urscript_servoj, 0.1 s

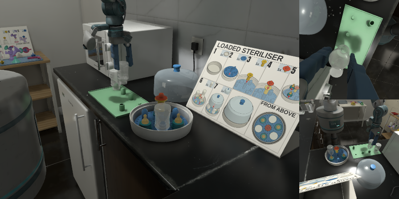R joints -19 52 87 -1 41 -60, 624 201 150, 0 -1 -100, -98 19 -1, 48. Torso joints 414. Camera -9 -641 458, 64 65 -41, 71 -70 -1
servoj([-0.3269, 0.9133, 1.5108, -0.0091, 0.7104, -1.0455])
rq_move(118)
set_torso([0.414])

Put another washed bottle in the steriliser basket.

servoj([-0.2638, 0.8467, 1.6297, -0.0105, 0.6593, -1.0811])
rq_move(144)
